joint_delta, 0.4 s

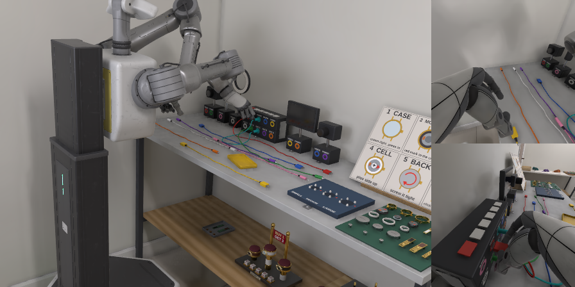R joints 100 4 -100 45 -107 95 -19, 729 50 82, 50 -1 -86, -3 -100 0, 5, tips 17 37 121, 19 67 123, 7 49 68, -12 47 60. L joints 128 11 -106 132 -79 88 55, 345 78 146, 58 0 -81, 0 -100 0, 17, tips 16 -27 122, 18 -74 123, 7 -47 80, -11 -44 71. Torso joints 634. Base. Camera -715 -1479 655, 60 73 -32, 78 -62 6

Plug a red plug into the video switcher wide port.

R493483498445493486465495t504533482i507468478m500500500r500500500 L499501499499499500498499t500501500m500500500r500500500 B500500500
